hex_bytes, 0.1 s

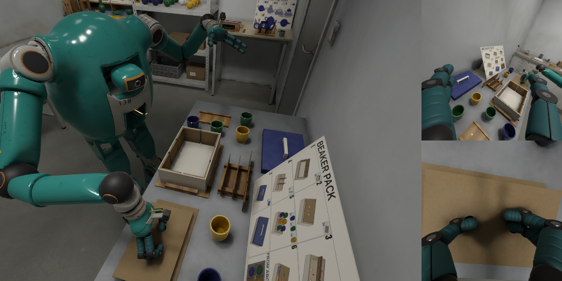R -123 630 263, 32 94 -10, -6 -9 -99, 44, tips 0 -31 130, 12 26 129, -12 33 131. L 77 286 882, 34 14 -93, -91 -20 -37, 126, tips 0 75 145, 12 -74 147, -12 -74 147. Base. Camera 645, 2 67 74, 100 -3 0

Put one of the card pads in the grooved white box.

8577B172C800800800C56800800800800800800800800800800800800800800800000800800800800800800800800800800800800
